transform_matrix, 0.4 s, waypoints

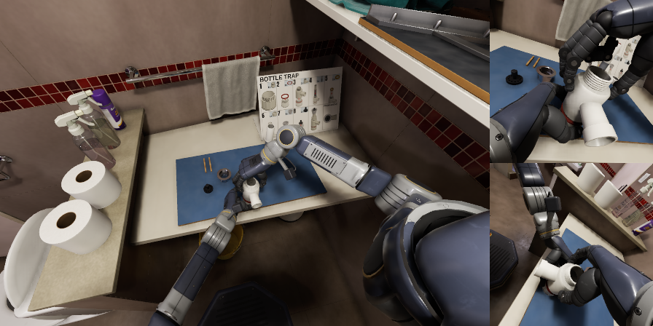R 450 -127 924, -3 1 -100, 9 100 0, 56, tips 16 9 124, 24 80 125, 6 81 125, -10 43 56, -22 42 51. L 452 -128 839, 21 -81 -55, -97 -25 0, 52, tips 15 -13 124, 24 -78 125, 7 -80 125, -10 -43 56, -22 -42 51. Base. Head -14 52. Camera 105 -19 1520, 60 -15 -79, -24 -97 0
right matrix: -0.995 0.094 -0.029 0.450 0.094 0.996 0.006 -0.127 0.029 0.003 -1.000 0.924; gripper: 0.056; thumb: 0.016 0.009 0.124; index: 0.024 0.080 0.125; middle: 0.006 0.081 0.125; ring: -0.010 0.043 0.056; little: -0.022 0.042 0.051
left matrix: 0.141 -0.967 0.212 0.452 -0.528 -0.255 -0.810 -0.128 0.837 0.002 -0.547 0.839; gripper: 0.052; thumb: 0.015 -0.013 0.124; index: 0.024 -0.078 0.125; middle: 0.007 -0.080 0.125; ring: -0.010 -0.043 0.056; little: -0.022 -0.042 0.051
base: 0.000 0.000 0.000
head: -0.246 0.908

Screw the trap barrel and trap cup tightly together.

right matrix: -0.933 0.361 -0.007 0.451 0.361 0.933 0.004 -0.127 0.008 0.001 -1.000 0.942; gripper: 0.074; thumb: 0.015 0.002 0.124; index: 0.024 0.091 0.125; middle: 0.007 0.090 0.125; ring: -0.010 0.041 0.061; little: -0.022 0.040 0.055
left matrix: 0.141 -0.967 0.211 0.451 -0.528 -0.254 -0.811 -0.128 0.838 0.002 -0.546 0.838; gripper: 0.037; thumb: 0.018 -0.049 0.115; index: 0.022 -0.058 0.121; middle: 0.006 -0.061 0.121; little: -0.021 -0.042 0.051
head: -0.243 0.908
